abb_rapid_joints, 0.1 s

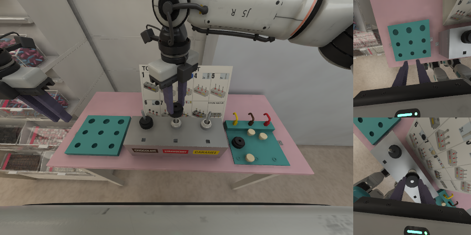R joints 106 12 -91 89 -75 93 -145, 428 4 217, 0 -1 -100, 68 -73 1, 40. L joints 111 77 -97 112 -81 101 -146, 385 384 207, 0 0 -100, -3 -100 0, 28. Torso joints 355. Base. Head 0 52. Camera 145 0 515, 61 0 -79, 0 -100 0
T_ROB_R: MoveAbsJ [105.5,11.6,-91.1,89.5,-74.9,92.6,-145.0], vmax, fine, tool0;
T_ROB_R: g_MoveTo 40.2;
T_ROB_L: MoveAbsJ [110.7,77.1,-96.8,112.1,-80.7,100.6,-145.9], vmax, fine, tool0;
T_ROB_L: g_MoveTo 27.6;
Set_torso [355.1];
Set_base [0.0,0.0,0.0];
Set_head [0.0,52.1];

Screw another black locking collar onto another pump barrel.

T_ROB_R: MoveAbsJ [103.6,12.1,-92.3,91.0,-76.9,90.5,-144.1], vmax, fine, tool0;
T_ROB_R: g_MoveTo 34.0;
T_ROB_L: MoveAbsJ [110.7,77.2,-96.8,112.1,-80.7,100.5,-146.0], vmax, fine, tool0;
Set_head [0.1,52.1];
